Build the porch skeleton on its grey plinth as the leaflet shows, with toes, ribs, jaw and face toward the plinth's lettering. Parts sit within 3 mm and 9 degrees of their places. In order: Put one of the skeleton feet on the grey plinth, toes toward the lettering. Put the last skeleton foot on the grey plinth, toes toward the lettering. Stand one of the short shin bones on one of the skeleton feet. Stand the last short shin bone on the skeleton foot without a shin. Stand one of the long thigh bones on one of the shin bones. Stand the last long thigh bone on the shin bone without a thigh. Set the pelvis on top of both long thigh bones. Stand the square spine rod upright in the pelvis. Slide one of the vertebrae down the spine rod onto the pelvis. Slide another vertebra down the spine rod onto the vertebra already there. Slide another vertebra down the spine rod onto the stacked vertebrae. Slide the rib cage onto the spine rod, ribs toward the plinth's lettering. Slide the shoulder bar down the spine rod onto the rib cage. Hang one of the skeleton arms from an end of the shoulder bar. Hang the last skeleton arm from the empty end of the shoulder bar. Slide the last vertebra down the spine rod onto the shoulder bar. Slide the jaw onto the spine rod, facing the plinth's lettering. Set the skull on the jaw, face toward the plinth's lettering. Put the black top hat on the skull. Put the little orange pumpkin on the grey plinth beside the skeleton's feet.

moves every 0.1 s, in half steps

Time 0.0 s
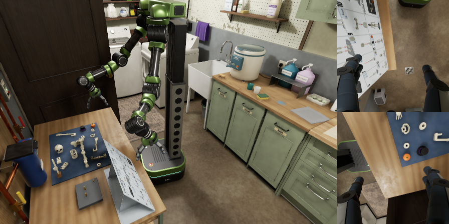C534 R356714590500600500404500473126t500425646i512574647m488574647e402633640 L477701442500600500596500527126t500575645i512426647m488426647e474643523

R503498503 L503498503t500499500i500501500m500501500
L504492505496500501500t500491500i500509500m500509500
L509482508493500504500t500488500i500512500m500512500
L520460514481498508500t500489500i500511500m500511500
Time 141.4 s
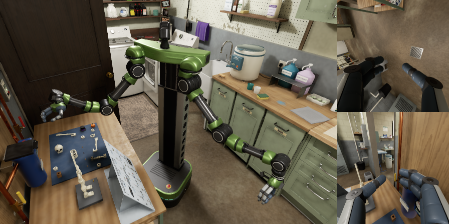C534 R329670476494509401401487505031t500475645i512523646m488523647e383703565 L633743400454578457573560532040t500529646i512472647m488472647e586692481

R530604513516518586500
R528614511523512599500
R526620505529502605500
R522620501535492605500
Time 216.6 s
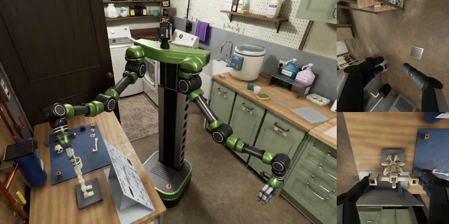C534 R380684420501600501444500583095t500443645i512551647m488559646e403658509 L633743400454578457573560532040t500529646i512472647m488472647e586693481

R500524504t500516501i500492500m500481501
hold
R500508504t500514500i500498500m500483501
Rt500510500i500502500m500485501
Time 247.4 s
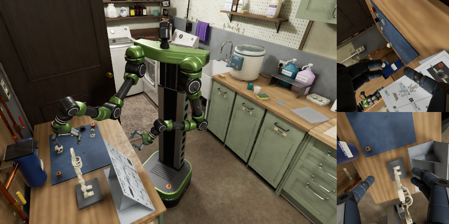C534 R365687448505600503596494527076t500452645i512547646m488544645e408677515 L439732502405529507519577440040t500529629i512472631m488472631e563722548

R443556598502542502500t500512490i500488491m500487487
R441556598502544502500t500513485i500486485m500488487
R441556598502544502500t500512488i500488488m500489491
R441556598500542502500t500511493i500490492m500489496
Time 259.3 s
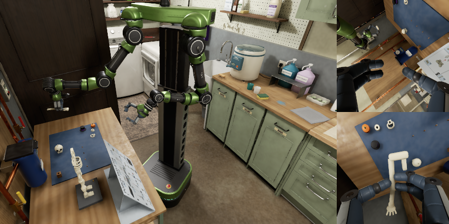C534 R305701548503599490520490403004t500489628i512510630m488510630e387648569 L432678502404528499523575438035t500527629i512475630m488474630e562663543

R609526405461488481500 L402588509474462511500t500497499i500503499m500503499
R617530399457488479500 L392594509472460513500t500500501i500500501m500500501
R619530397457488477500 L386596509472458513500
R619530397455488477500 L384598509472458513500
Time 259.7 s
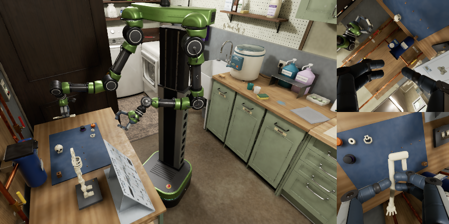C534 R324706531516594469524466409004t500489628i512510630m488510630e397654570 L415694502406521474533567434033t500526629i512476631m488475631e548667534

R621530397455488477500 L384596509472458513500i500499500m500499500
R621532397455488477500 L390584503474464511500
R621532395455488477500 L402570497478470509500
R621532395455488477500 L424548490486478506500
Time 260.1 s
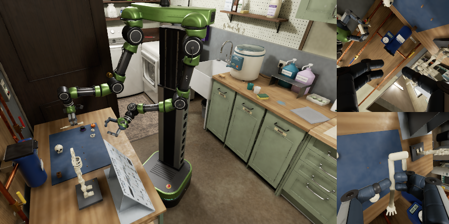C534 R343711514530581449524442422004t500489628i512510630m488510630e406659572 L396708502413508452543559432034t500526629i512475631m488475631e519666535

R621532395455488477500 L448530489492486502500
R615530399457488479500 L474514491
R605526409461490481500t500507497i500492495m500492495
R582520430472492485500 L500502498
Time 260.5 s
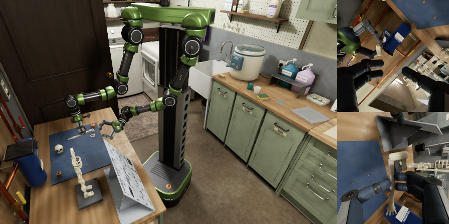C534 R362716496542563435521423440004t500489629i512510630m488510630e413661572 L389712501416505446547558433034t500526629i512475631m488474631e506663536

R557514452480494489500 L502500500500500500500
R531508473
hold
R506500496496500500500
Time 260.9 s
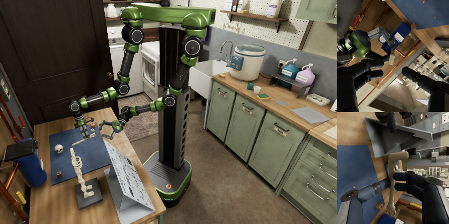C534 R369718490547555431518417447005t500488629i512509629m488510629e415662571 L388712501416505446547557433034t500526629i512475631m488474631e505663536

R504498500
Rt500509495i500493496
hold
hold
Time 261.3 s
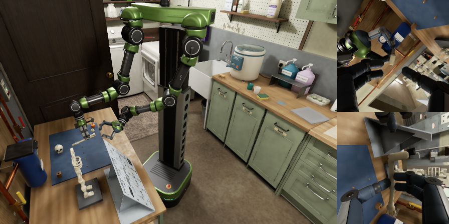C534 R369718490547554430518416448005t500488629i512509629m488510630e415662572 L389712501416506446547557433034t500526629i512475631m488474631e505663536

hold
L504498500
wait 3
L500498498
L494498494498500500500
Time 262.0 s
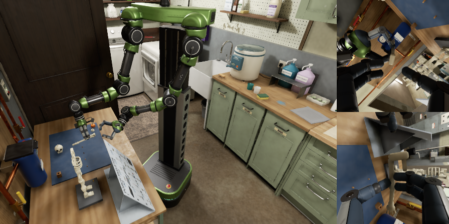C534 R369718490547554430518416448005t500488629i512509629m488510630e415662572 L389712500416506446547557433034t500526629i512475631m488474631e506663536

L484498488494500496500
L476498485490502494500
L469498481488502492500
L467498479490502494500
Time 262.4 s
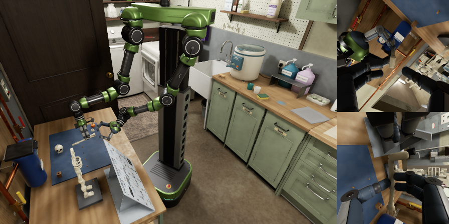C534 R369718490547554430518417448005t500488629i512509629m488510630e415662572 L384712497416505447548552429034t500526629i512475631m488474631e501661536

L467498479
L469500479t500496500i500504500m500504500
L476500485t500495500i500505500m500505500
L484498488t500495500i500505500m500505500
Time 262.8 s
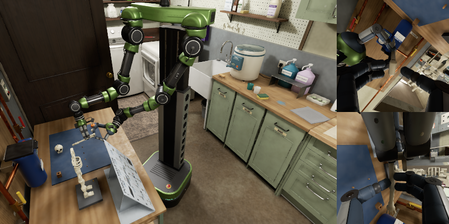C534 R369718490547554430518417448005t500488629i512509629m488510630e415662572 L379713494416505447548550428027t500523629i512478631m488478631e493658535

L492498494t500495500i500505500m500505500
Lt500495500i500505500m500505500
Lt500495500i500505500m500505500
Lt500495500i500505500m500505500
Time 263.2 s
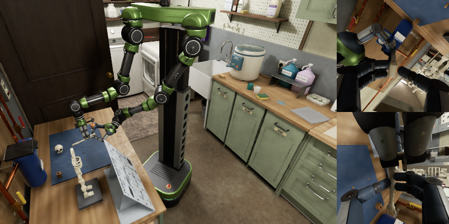C534 R369718490547554430518416448005t500488629i512509629m488510630e415662572 L378713494416505447548550428016t500517629i512483631m488483631e491657535

Lt500495500i500505500m500505500
Lt500495500i500505500m500505500
Lt500499500i500505500m500501500
Lt500497498i500502499m500502499
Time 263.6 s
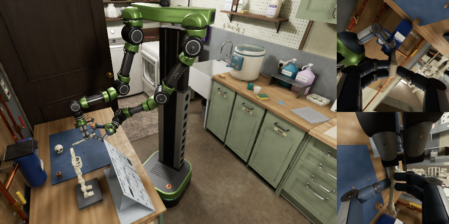C534 R369718490547554430518416448004t500488629i512509629m488510629e415662572 L378713494416505447548550428011t500514630i512487631m488486631e491657535

Lt500492494i500506496m500506496
Lt500486490i500509494m500510494
Lt500486490i500510494m500511494
Li500510494
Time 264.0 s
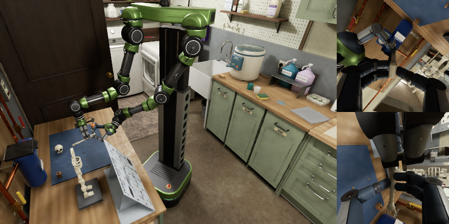C534 R370718490547554430518417448004t500488629i512509629m488510630e415662572 L378713494415505447548551428008t500512628i512487630m488487630e491657535

Lt500487492
Rt500509494m500493496 Lm500511495
Rt500505497i500497498m500496498
Rt500500501i500499500m500499500
Rt500498500i500501500m500501500
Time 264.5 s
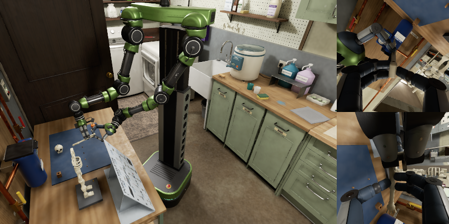C534 R370718490547554430518417448005t500488629i512510630m488510630e415662572 L378713494415505447548551428008t500512628i512487630m488487630e491657535

Rt500497500i500503500m500503500
Rt500496499i500504499m500504499
Rt500493500i500508500m500508500
hold
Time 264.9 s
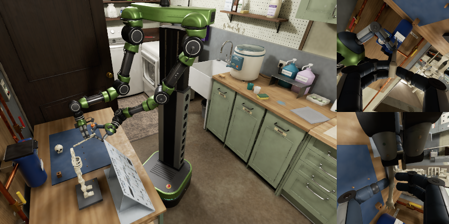C534 R369718490547554430518416448014t500483629i512514629m488514630e415662572 L378713494416505447548550428008t500512628i512487630m488487630e491657535

Ri500506501
Rm500503501
hold
R500494506 Lt500488493i500511494m500511493
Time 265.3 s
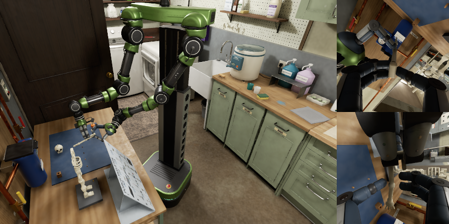C534 R369718490547554430518416448023t500479630i512520630m488519631e415662572 L378713494416505447548550428008t500512628i512487630m488487630e491657535

R496488512
R485478518502498506500
R471464519504496516500
R462454503507494532500t500492500i500508500m500509500
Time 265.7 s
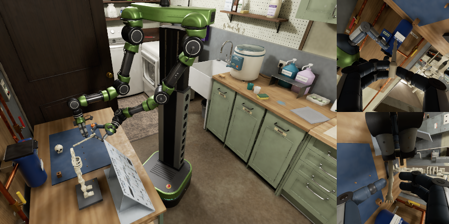C534 R366714492545557431523418447024t500479630i512520630m488520631e415662572 L378713494416505447548550428008t500512628i512487630m488487630e491657535

R461454475509490550500
R469462457512490556500
R479474453509490548500m500503500
R489484464507494534500
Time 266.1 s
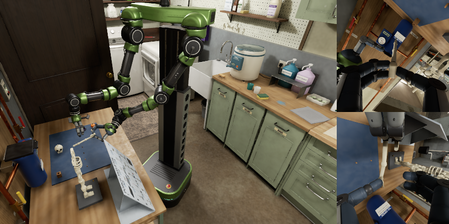C534 R360709486531572437547431445039t500471630i512527630m488528631e416662570 L378713494416505447548551428008t500512628i512487630m488487630e491657535

hold
R500494492
L502498502
hold
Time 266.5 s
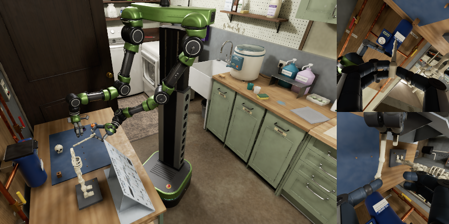C534 R359708485527574438551435444039t500471630i512528630m488528631e416661569 L378713494416505447548550428008t500512628i512487630m488487630e491657535

hold
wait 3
R504500502
hold
hold
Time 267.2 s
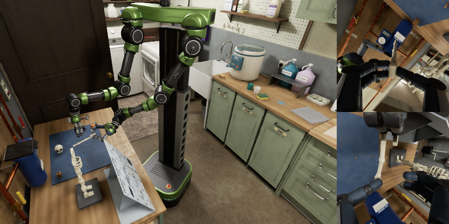C534 R360709485527574438551434444039t500471630i512528630m488528631e416662569 L378713494416505447548550428008t500512628i512487630m488487630e491657535

R504498500 Lt500489494
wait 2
L516488500502496504500
L530476499508490512500
L556452488519480527500
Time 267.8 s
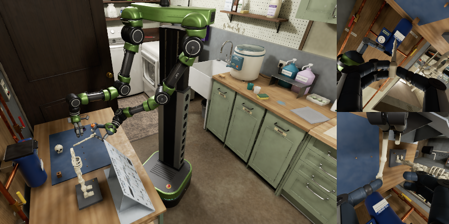C534 R360709485527574438551434444039t500471630i512528630m488528631e417662569 L379711493417505445549552430008t500512628i512487630m488487630e493658535

L577424476529468543500
L595404457538454557500
L604394445542446567500
L608392433544440575500
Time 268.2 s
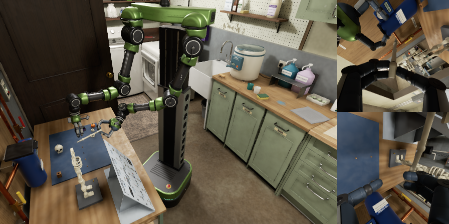C534 R360709485527574438551434445039t500471630i512528630m488528631e417662569 L393697487431495428543577454008t500512628i512487630m488487630e507664534

L608394425544436579500
L606400419544432581500
L604406415544430581500
L598416413544428581500
